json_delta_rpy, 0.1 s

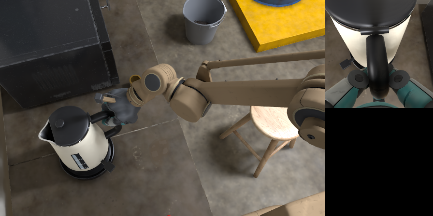R 537 551 1046, 1 72 -69, 87 -35 -35, 34, tips 0 -8 118, 8 5 119, -56 32 120. Camera 139 506 1890, 41 -13 -90, -29 -96 0

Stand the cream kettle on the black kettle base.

{"arm": {"position": {"x": -1.4, "y": -0.9, "z": -3.5}, "rotation": {"roll": 0.3, "pitch": -0.3, "yaw": 0.0}, "grip": 0.14, "middle": {"middle_x": -1.0, "middle_y": 0.0, "middle_z": 0.0}}}
